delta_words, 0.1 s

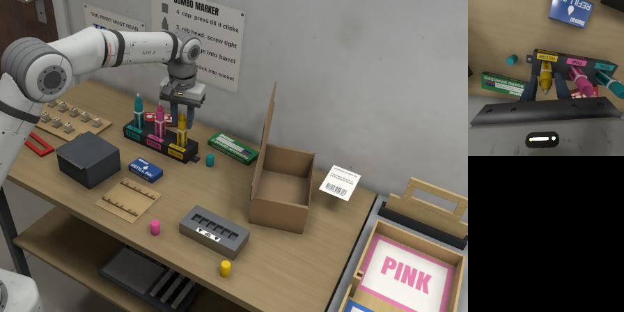R -79 706 1011, 0 100 2, -97 0 25, 32. Base. Camera 819, 6 63 78, 100 -9 0

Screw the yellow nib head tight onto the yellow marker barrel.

R near 1 ccw 9 close 16 B500500500
